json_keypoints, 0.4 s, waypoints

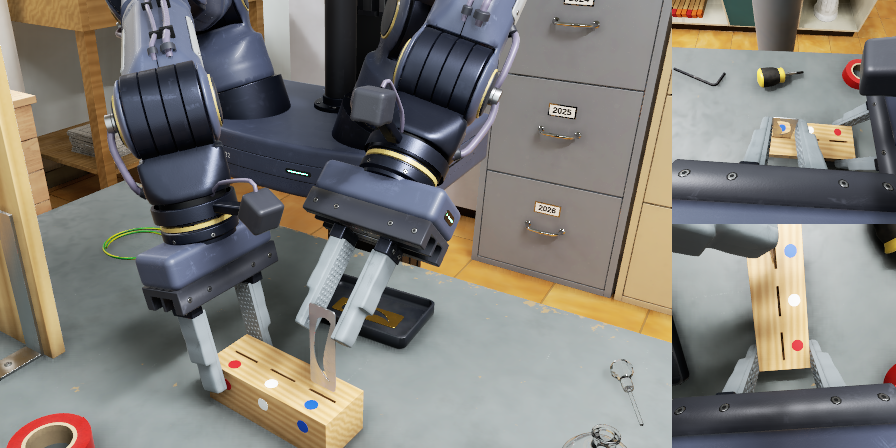R 554 267 31, 2 25 -97, 100 -7 0, 49. L 552 363 106, 71 -5 -70, -7 -100 0, 24. Camera 912 602 398, -76 -49 -44, -54 84 0
{"right": {"points": [552.3, 236.6, 147.2, 519.7, 269.6, 31.2, 589.0, 264.6, 31.1]}, "left": {"points": [467.1, 369.0, 190.5, 550.5, 340.7, 106.1, 553.8, 384.8, 106.1]}}

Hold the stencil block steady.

{"right": {"points": [552.2, 236.5, 147.1, 524.5, 269.3, 31.1, 583.9, 265.0, 31.1]}, "left": {"points": [467.5, 368.9, 182.8, 551.8, 352.7, 98.4, 553.3, 372.7, 98.5]}}
